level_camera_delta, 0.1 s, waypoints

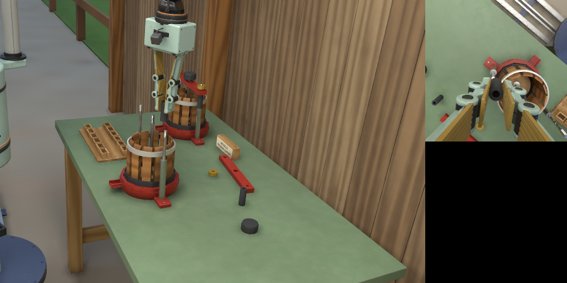R -94 495 1368, -2 100 0, -84 -1 55, 20. Base. Camera 832, 4 40 91, 100 -9 0

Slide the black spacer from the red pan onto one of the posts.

R506525501499500497480 B500500500
